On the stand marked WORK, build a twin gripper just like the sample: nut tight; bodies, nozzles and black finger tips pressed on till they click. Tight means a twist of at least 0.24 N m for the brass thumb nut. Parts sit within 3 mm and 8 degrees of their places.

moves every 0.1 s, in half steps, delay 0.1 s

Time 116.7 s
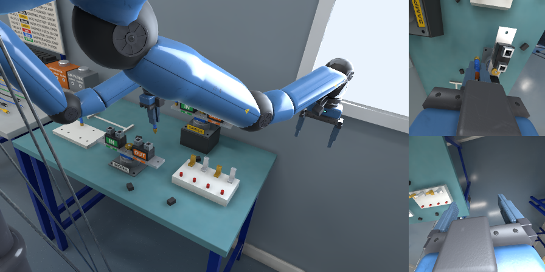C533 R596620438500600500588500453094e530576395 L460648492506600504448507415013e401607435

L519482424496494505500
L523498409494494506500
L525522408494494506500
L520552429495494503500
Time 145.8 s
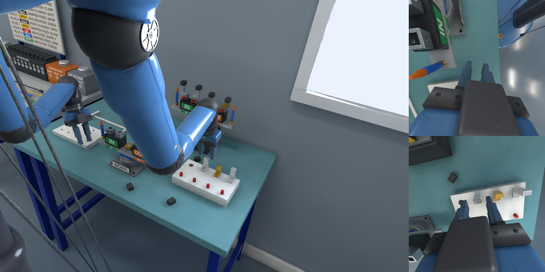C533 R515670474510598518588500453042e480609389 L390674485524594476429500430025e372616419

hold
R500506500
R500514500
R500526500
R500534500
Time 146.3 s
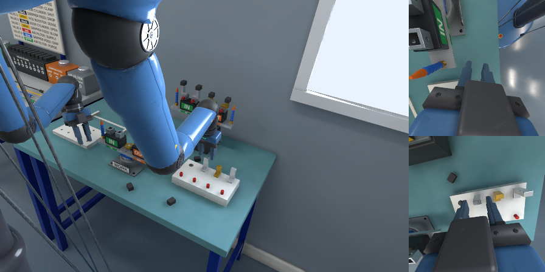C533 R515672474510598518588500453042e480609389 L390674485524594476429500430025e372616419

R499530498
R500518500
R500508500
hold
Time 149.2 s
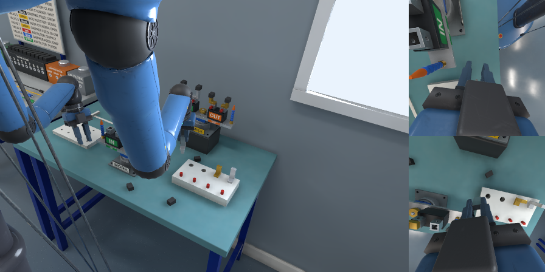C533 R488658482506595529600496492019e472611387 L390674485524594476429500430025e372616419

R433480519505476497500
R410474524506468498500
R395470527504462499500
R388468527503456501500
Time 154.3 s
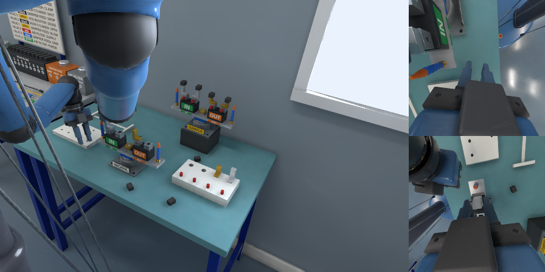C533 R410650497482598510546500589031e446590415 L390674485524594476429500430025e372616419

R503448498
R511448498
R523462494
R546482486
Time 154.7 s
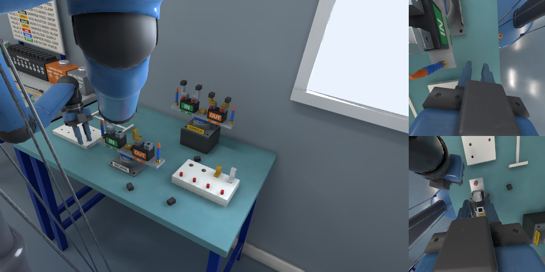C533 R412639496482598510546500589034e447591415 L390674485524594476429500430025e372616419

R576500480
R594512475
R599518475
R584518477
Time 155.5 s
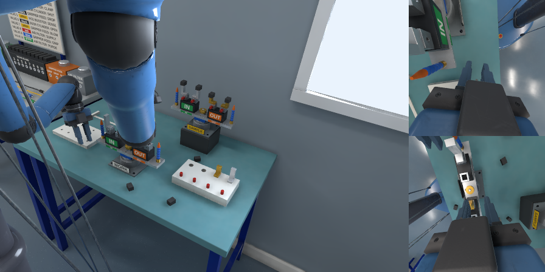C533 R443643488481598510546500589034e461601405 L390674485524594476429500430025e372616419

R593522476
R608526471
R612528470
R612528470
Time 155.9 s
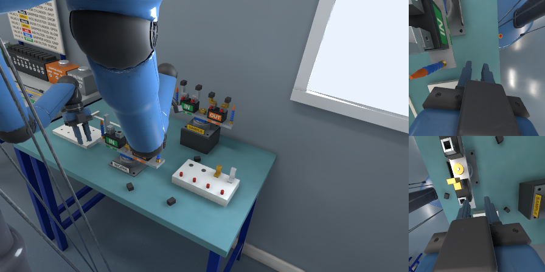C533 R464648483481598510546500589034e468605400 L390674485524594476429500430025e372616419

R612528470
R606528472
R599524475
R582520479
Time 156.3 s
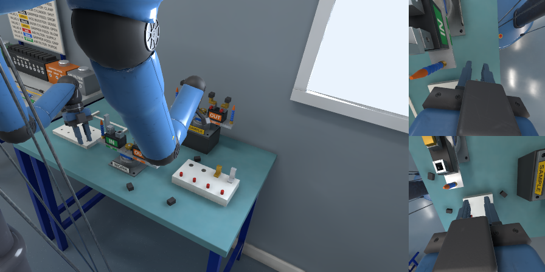C533 R488655477481598510546500589034e477607395 L390674485524594476429500430025e372616419

R558514485
R547510488
R552512487
R568520483
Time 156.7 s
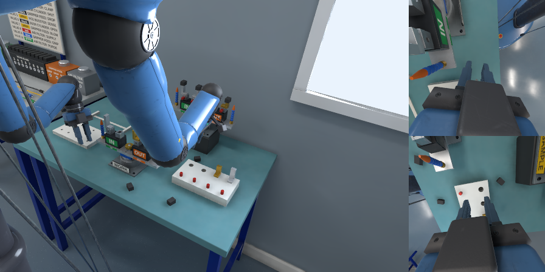C533 R502658473481598510546500589034e482607394 L391674485524594476429500430025e372616419

R591532477
R599542475
R588548477
R563548482
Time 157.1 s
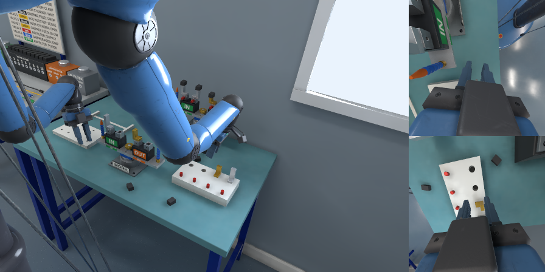C533 R521666469481598510546500589034e490604394 L390674485524594476429500430025e372616419

R532538490
R511524498
R503510501
R500502500
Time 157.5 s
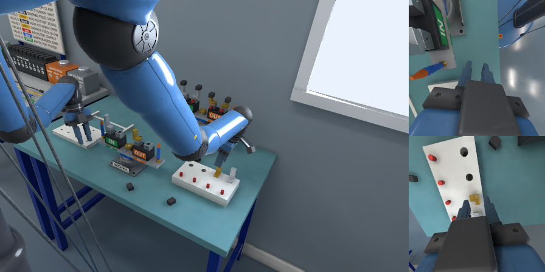C533 R528673467481598509546500589034e495602396 L391674485524594476429500430025e372616419

hold
hold
hold
R500508500
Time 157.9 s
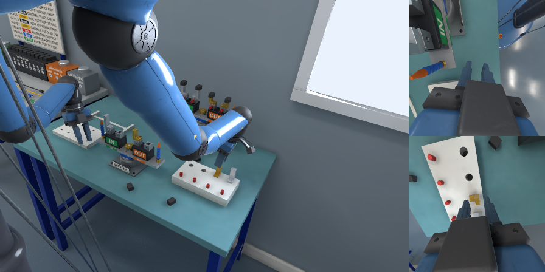C533 R528674467482598510546500589034e495602396 L390674485524594476429500430025e372616419

R498516501
R498526501500502500500
R500534500
R499530498
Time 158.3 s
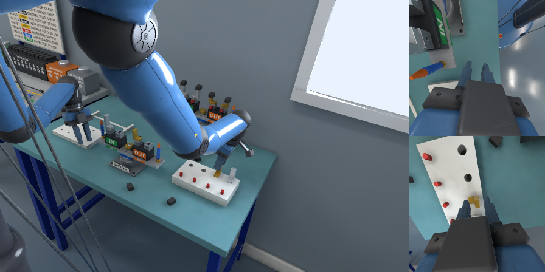C533 R527678467482598510547500588034e495601397 L390674485524594476429500430025e372616419

R500518500
R500508500
hold
hold
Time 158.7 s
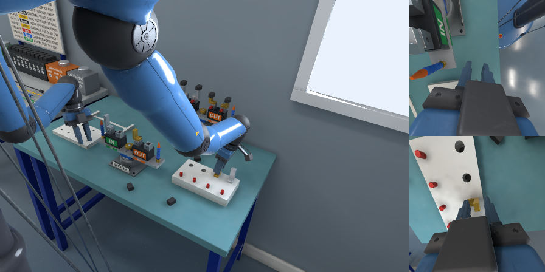C533 R528682467482598510547500588034e496600398 L391674485524594476429500430025e372616419

R500500500500500500466
hold
hold
hold
hold
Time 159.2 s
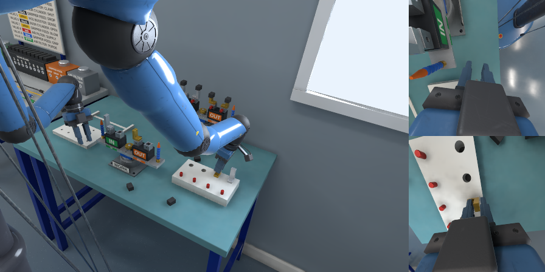C533 R528682467482598510547500588012e496600398 L390674485524594476429500430025e372616419

hold
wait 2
R500484500
R500468500
R500456500500506500500
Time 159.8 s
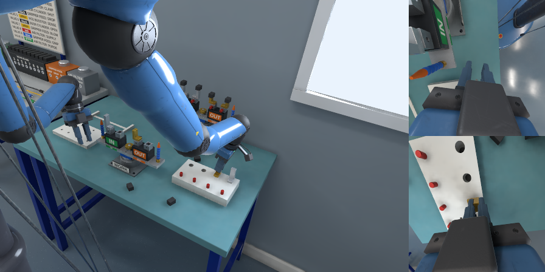C533 R528681467482598510547500588011e496601397 L390674485524594476429500430025e372616419

R497450499500514500500
R487450499500520500500
R473454503498528501500
R451452506498538501500
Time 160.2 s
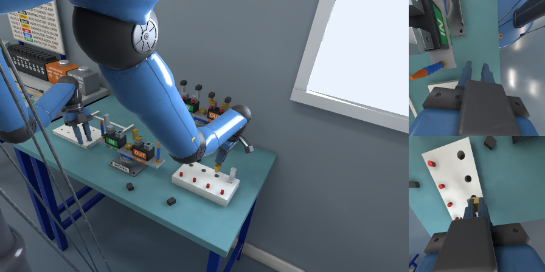C533 R526670467483598512555500583011e493604394 L391674485524594476429500430025e372616419

R433448509498544501500
R430452506498542501500
R438460505498536501500
R456472506498526501500
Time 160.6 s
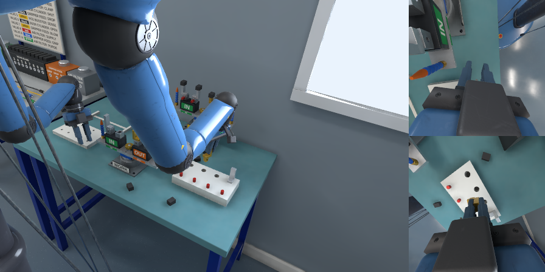C533 R514660469487598515578500562011e485609389 L390674485524594476429500430025e372616419

R469480504498518501500
R466478503501520502500
R453472505501528502500
R431464505498538501500
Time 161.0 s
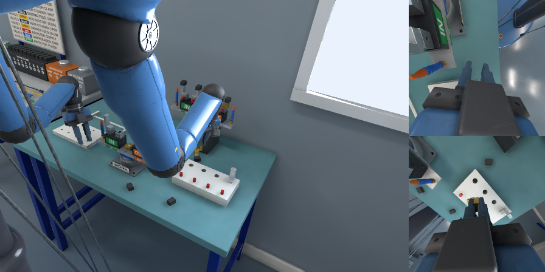C533 R505654470490598517588501547011e480610387 L391674485524594476429500430025e372616419

R414456508498548501500
R405456506500552500500
R408462504500550500500
R425474503500542500500
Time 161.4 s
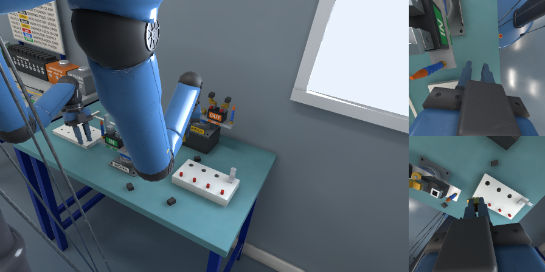C533 R487645471496598519599501514011e473612385 L390674485524594476429500430025e372616419

R443484502500532500500
R461490500501522502500
R471494500501516502500
R461498500500522500500
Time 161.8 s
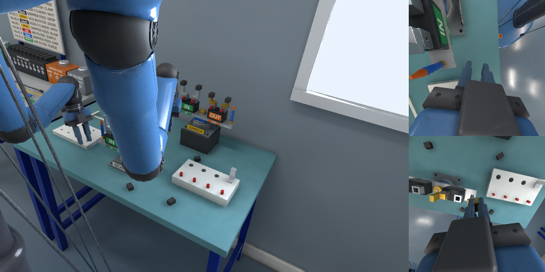C533 R474641471501598520599501488011e468612385 L390674485524594476429500430025e372616419

R447500500499530498500
R446514498501536497500
R453528498502538499500
R473532499501528502500
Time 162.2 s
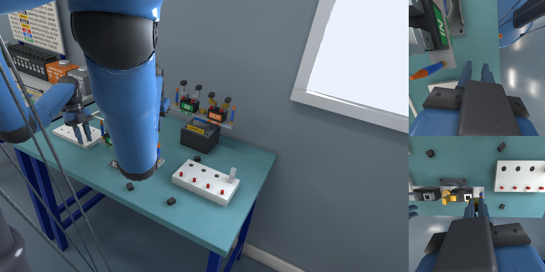C533 R464642471507598519594500467011e464612385 L391674485524594476429500430025e372616419

R490526499500516500500
R499514498500508500500
R502506499
hold
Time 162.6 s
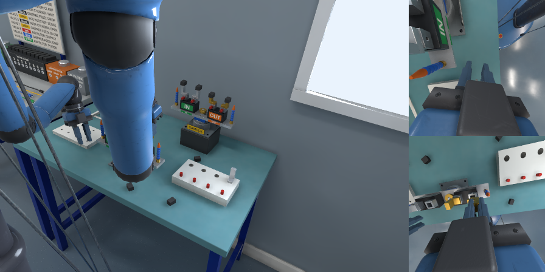C533 R460648471510598518588500453011e463612384 L390674485524594476429500430025e372616419

hold
hold
hold
R500500500
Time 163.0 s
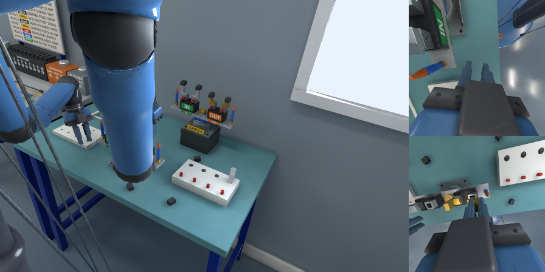C533 R460648471510598518588500453011e463612384 L390674485524594476429500430025e372616419

hold
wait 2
R498502501
R498508501
R500514500
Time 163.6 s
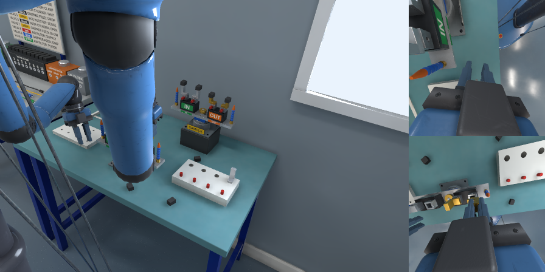C533 R460648471510598518588500453011e463612384 L390674485524594476429500430025e372616419

R500520500
R500526500
R500530500
R500520500
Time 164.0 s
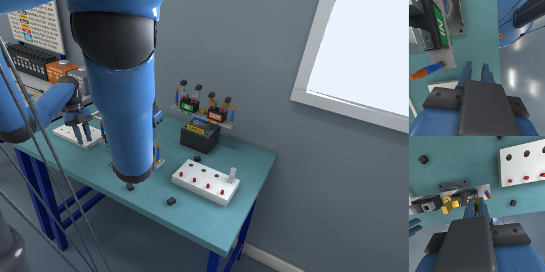C533 R460653471510598518588500453011e463613383 L390674485524594476429500430025e372616419

hold
hold
R499502498500500500512
hold
hold
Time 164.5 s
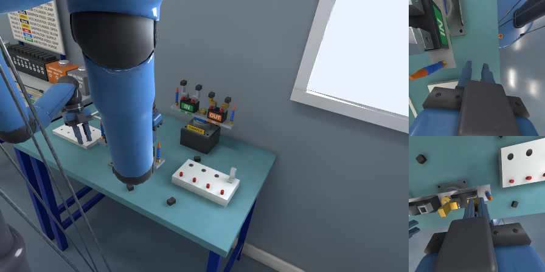C533 R460655471510598519588500453011e463613382 L390674485524594476429500430025e372616419

hold
hold
hold
R502492499
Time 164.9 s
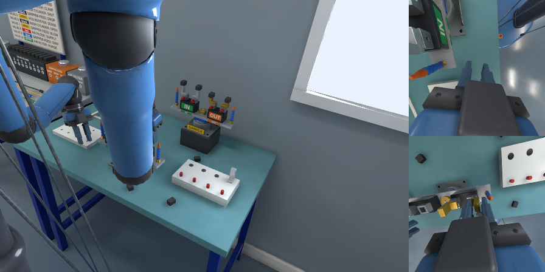C533 R459655471510598518588500453023e463613382 L390674485524594476429500430025e372616419

R502478499
R499460498498500501519
R498444497
R507446496498500501500
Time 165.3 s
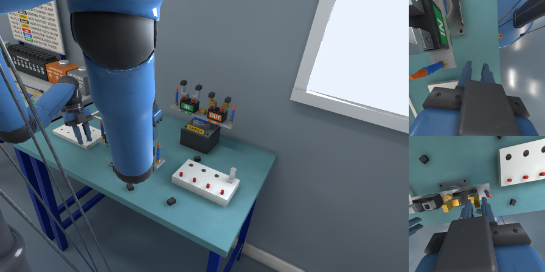C533 R459649471509598518588500453023e463613383 L390674485524594476429500430025e372616419

R520460494497500502500
R545482491494500502500
R574502489494500502500
R581512489495500503500
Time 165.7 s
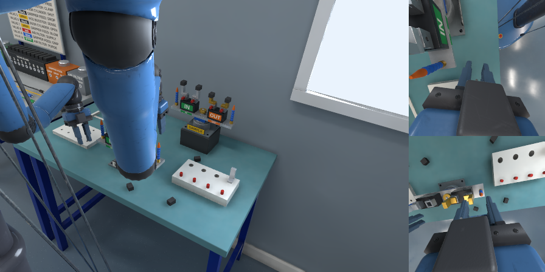C533 R467642469508599515588500453042e464612385 L390674485524594476429500430025e372616419

R570514489497500502500
R555512492496500501500
R548512492
R559516491498500501500
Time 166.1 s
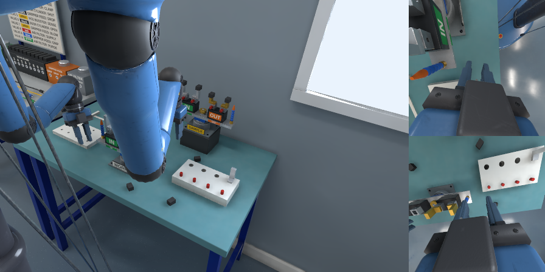C533 R482645467506599512588500453042e469612385 L391674485524594476429500430025e372616419

R584524489497500502500
R605528487494500502500
R615530485494500502500
R611528486494500502500
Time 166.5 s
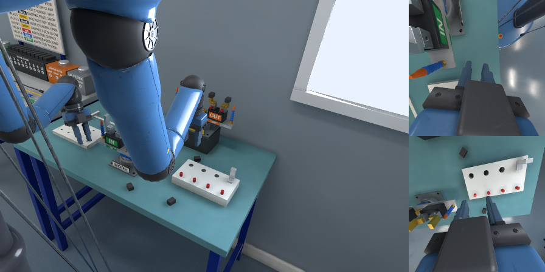C533 R501651465504600509588500453042e475612385 L390674485524594476429500430025e372616419

R595524487496500501500
R571516491496500501500
R549510494
R547512495498500501500
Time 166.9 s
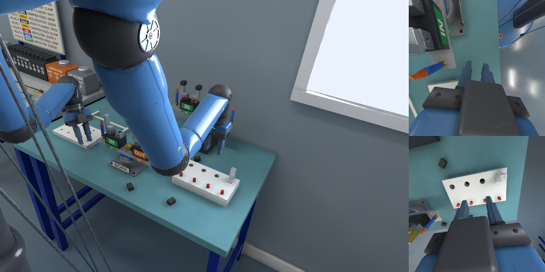C533 R520656463502600505588500453042e483609388 L391674485524594476429500430025e372616419

R562522492
R575534490496502501500
R579550488494502502500
R564550491495500503500
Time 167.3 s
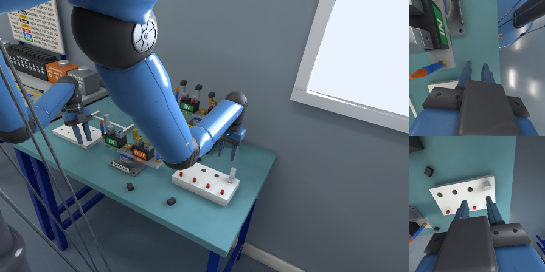C533 R535662461501600502588500453042e490606391 L390674485524594476429500430025e372616419

R533540495
R509524499499500498500
R500512500499500498500
hold
